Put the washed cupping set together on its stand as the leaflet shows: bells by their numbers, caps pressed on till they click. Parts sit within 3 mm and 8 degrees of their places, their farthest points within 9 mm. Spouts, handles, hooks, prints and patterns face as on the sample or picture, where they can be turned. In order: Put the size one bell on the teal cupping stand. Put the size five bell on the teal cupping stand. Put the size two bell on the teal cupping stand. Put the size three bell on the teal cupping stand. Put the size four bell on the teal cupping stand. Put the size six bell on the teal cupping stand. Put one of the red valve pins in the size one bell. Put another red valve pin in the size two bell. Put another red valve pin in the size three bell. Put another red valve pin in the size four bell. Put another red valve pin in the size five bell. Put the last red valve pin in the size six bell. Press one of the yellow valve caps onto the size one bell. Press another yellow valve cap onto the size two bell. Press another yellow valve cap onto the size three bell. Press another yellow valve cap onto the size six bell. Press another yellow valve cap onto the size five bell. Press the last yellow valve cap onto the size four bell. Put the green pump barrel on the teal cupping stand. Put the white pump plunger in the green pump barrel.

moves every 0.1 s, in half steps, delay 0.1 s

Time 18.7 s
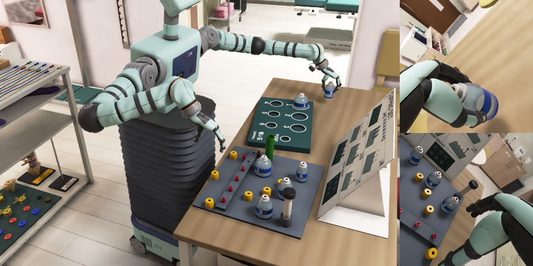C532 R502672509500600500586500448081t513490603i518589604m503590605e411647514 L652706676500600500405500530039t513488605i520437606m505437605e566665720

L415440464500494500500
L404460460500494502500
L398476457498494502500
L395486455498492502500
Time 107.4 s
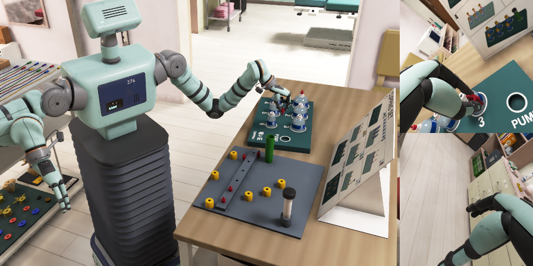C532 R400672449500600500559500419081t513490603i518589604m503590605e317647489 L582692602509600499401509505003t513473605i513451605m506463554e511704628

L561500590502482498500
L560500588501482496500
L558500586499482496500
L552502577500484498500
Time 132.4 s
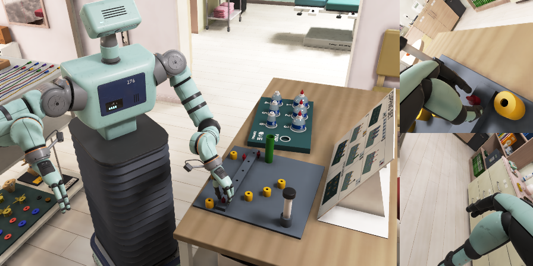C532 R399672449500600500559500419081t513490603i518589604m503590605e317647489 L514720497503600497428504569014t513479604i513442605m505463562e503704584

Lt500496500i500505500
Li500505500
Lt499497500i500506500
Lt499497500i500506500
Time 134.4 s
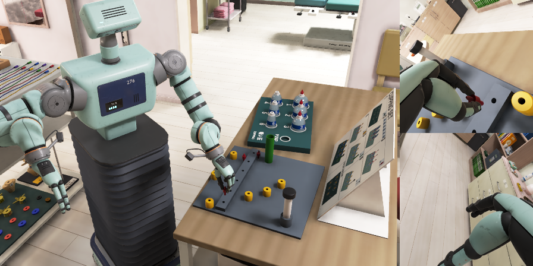C532 R399672449500600500559500419081t513490603i518589604m503590605e317647489 L516711502503600497428504569004t513473604i514451605m505463554e504704585

L545476593500482498500
L548482597502480498500
L548486599502480500500e494516550
L546486599502478500500e494514550
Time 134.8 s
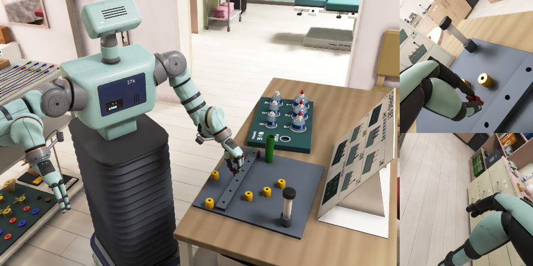C532 R399672449500600500559500419081t513490603i518589604m503590605e317647489 L526706521504600497420505560004t514473604i514451605m505462553e502709595

L546486599502478500500e491512547
L546488599502478500500e490510545
L545488601502478500500e490510545
L545488601502478500500e492508542
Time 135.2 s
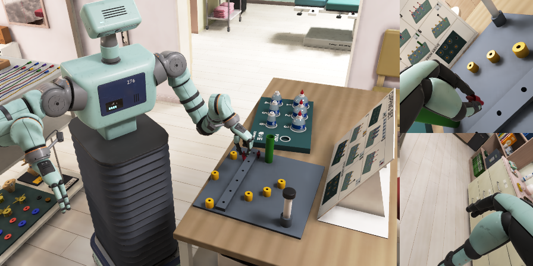C532 R399672449500600500559500419081t513490603i518589604m503590605e317647489 L536703542504600497412505547004t514473604i514451605m505462553e501711606

L544488599502478500500e494504542
L542486600502478500500e494502542
L543486602502478500500
L543488602502478500500
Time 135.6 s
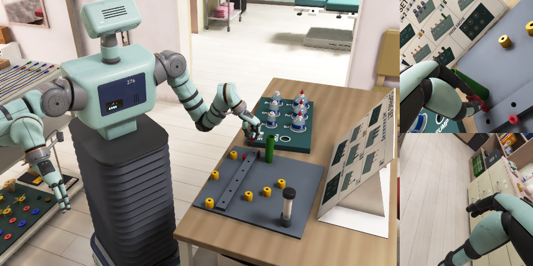C532 R399672449500600500559500419081t513490603i518589604m503590605e317647489 L545700563504600498405505532004t514473604i514451605m505462553e499712616

L543488602502478500500
L541486602502478500500e506492550
L540486600500478500500e507488554
L540486600500478498500e503488548
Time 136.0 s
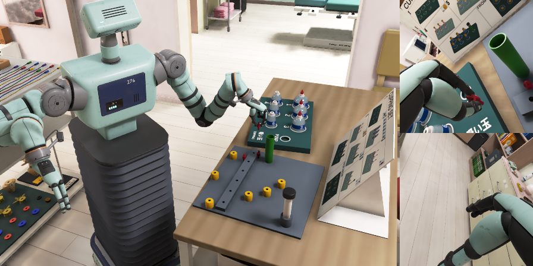C532 R399672449500600500559500419081t513490603i518589604m503590605e317647489 L555698585504600500402504517004t514473604i514451605m505462553e499711625

L539486602502480498500
L539486602502480500500
L538486600502478500500
L536486601502478500500
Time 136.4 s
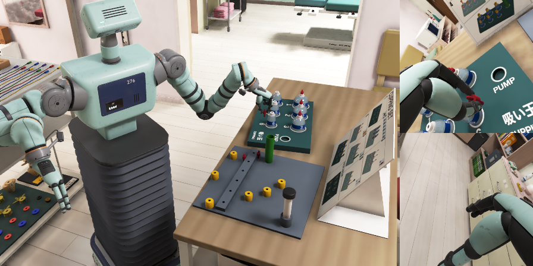C532 R399672449500600500559500419081t513490603i518589604m503590605e317647489 L564695606505600500400505502004t514473604i514451605m505462553e500708636

L536486601502478498500
L536486601502478498500
L534486601500478500500
L534486601500480500500
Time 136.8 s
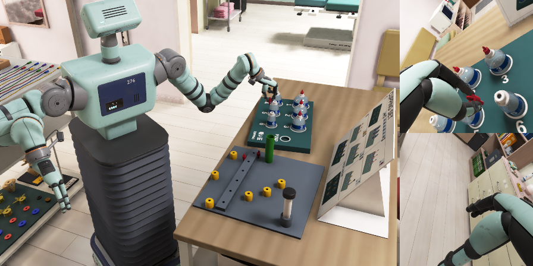C532 R400672449500600500559500419081t513490603i518589604m503590605e317647489 L572693628505600501401505485004t514473604i514451605m505462553e502704644

L535486603502480498500
L532490602502478498500
L530492598502480500500
L528498588502484500500
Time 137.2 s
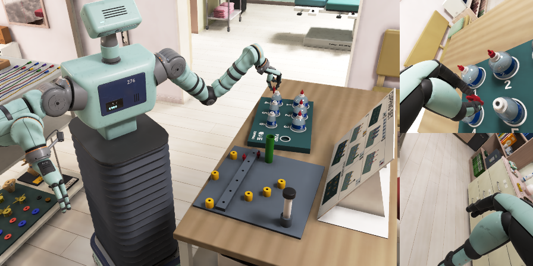C532 R400672449500600500559500419081t513490603i518589604m503590605e317647489 L580690650505600501405505470004t514473604i514451605m505462553e504699652

L524504579502488498500
L519512564502490498500
L514518548
L508520529
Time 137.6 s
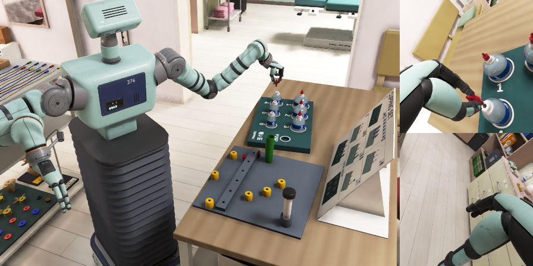C532 R400672449500600500559500419081t513490603i518589604m503590605e317647489 L586692667505600502408505461004t514473604i514451605m505462553e504694657

L503518514502498500500
L499512504
hold
hold
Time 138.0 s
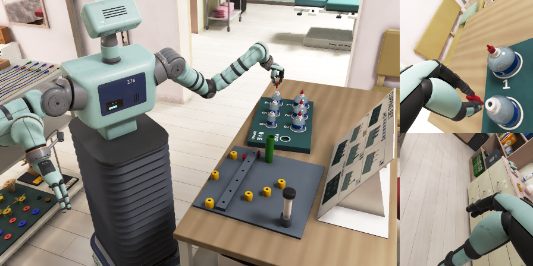C532 R400672449500600500559500419081t513490603i518589604m503590605e317647489 L587696671505600503409505460004t514473604i514451605m505462553e503694658

hold
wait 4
L502506498500500502500t502490497i500509497
L504512497
L504514499500500502500
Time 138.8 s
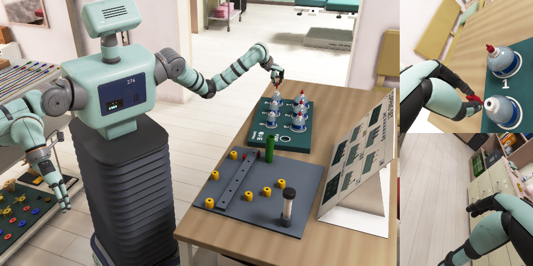C532 R400672449500600500559500419081t513490603i518589604m503590605e317647489 L587697671504600503409505460004t514473604i514451605m505462553e503694658

L502512500500500502500
L500510500
L498508502
hold
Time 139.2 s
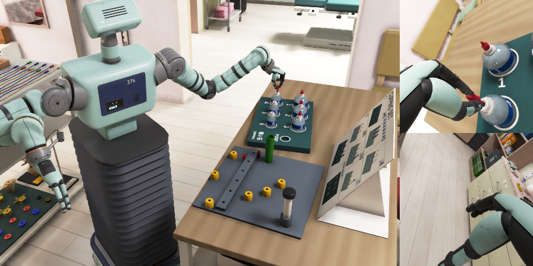C532 R400672449500600500559500419081t513490603i518589604m503590605e317647489 L588700670503600503408504460004t515473604i513451605m505462553e502695658

hold
L498496500
hold
L498498500
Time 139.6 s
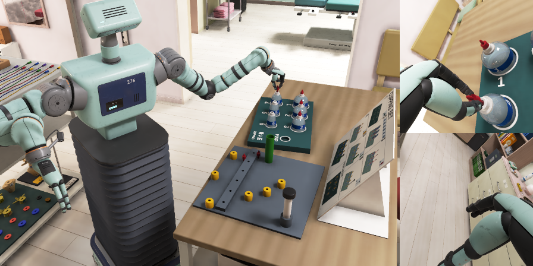C532 R400672449500600500559500419081t513490603i518589604m503590605e317647489 L588701670503600503408504460004t515473604i513451605m505462553e502695658

L498502500
L498508502
L498510502
L498510500t499490497
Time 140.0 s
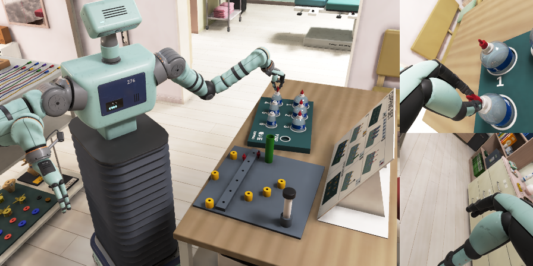C532 R400672449500600500559500419081t513490603i518589604m503590605e317647489 L588702670503600503408504460004t515473604i513451605m505462553e502696657

hold
hold
hold
Lt500495499i501505499
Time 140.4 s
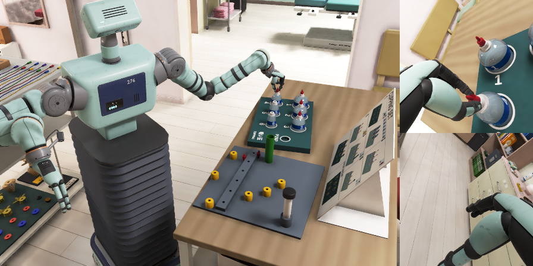C532 R400672449500600500559500419081t513490603i518589604m503590605e317647489 L588704670503600503408504460004t514473604i513451605m505462553e501696657

Lt501500500i500501500
Lt500501500i500499500
L498498502t500502500i500499500
Lt500502500i500498500
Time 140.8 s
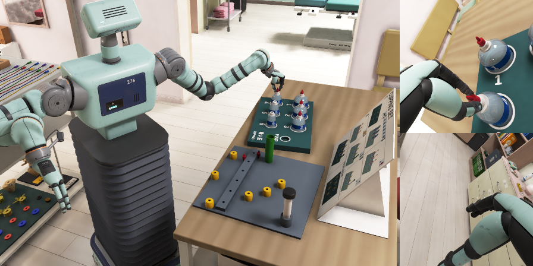C532 R400672449500600500559500419081t513490603i518589604m503590605e317647489 L588704670503600503408504460006t514474604i513449606m505462553e501696657

Lt500503500i500497500
Lt500505500i500494500m500501503
Lt499503500
Lm500501506
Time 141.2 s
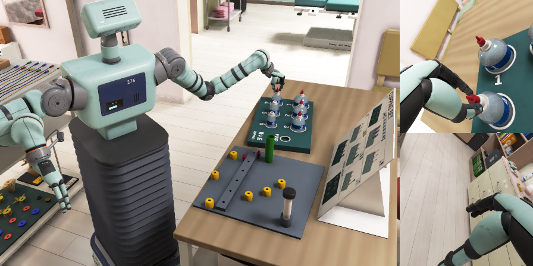C532 R400672449500600500559500419081t513490603i518589604m503590605e317647489 L588704670503600503408504460011t514477604i513446606m505462554e501696657

Lm500500504
Lm500499503
Lm500500502
L498490500t499500500m500500502
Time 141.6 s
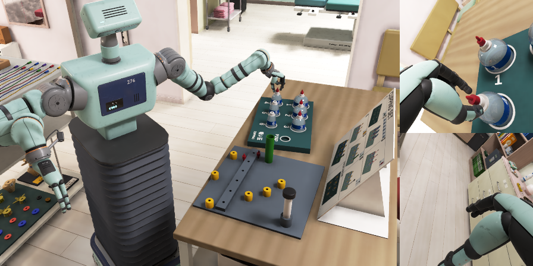C532 R400672449500600500559500419081t513490603i518589604m503590605e317647489 L588704670503600503408504460014t513479604i513442606m505463559e501696657

L498476500
L497470495m500500502
L497476482
L495482462500502500500t500501500i500499499
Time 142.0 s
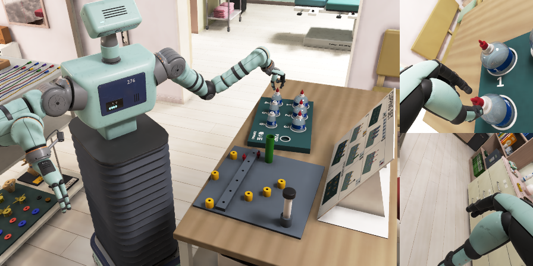C532 R400672449500600500559500419081t513490603i518589604m503590605e317647489 L588700670503600503408504460014t513479604i513442606m505463561e502695657

L494488440500506500500
L490492420498512500500
L486496407498516500500
L482498400498518500500
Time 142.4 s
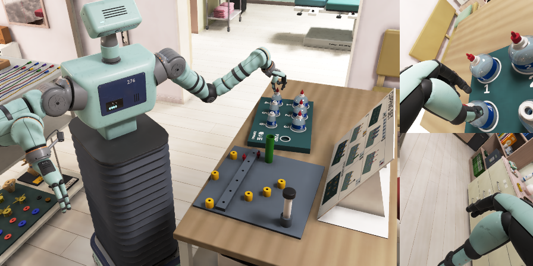C532 R400672449500600500559500419081t513490603i518589604m503590605e317647489 L587698657503600503407504464015t513480604i513442605m505463562e504698653

L478500398498520500500
L474502399500520500500
L470504400498520500500
L466502401498520500500
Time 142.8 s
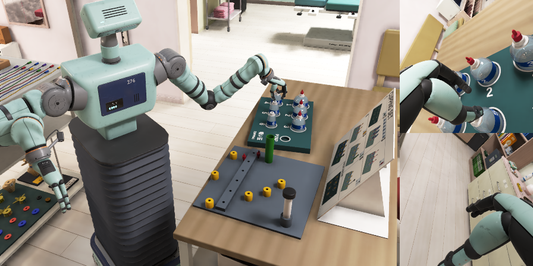C532 R400672449500600500559500419081t513490603i518589604m503590605e317647489 L582699635504600503403504478015t512480604i513442605m505463562e503703645

L464502401498520500500
L461502404498520500500
L457504405498520500500
L453504407498520500500
